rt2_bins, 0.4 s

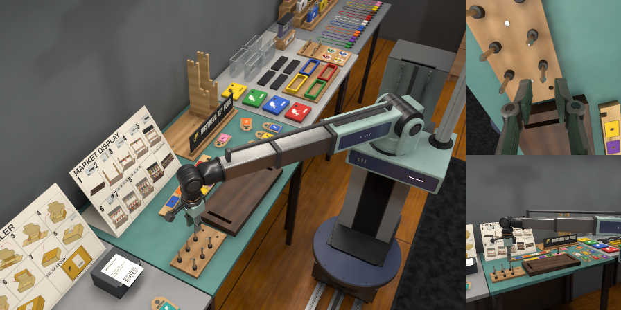R 701 -479 901, -1 0 -100, -26 -96 0, 26. Base. Camera 1497 107 2148, -64 -35 -68, -48 87 0

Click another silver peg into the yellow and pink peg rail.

0 127 128 101 127 126 130 186 128 128 128
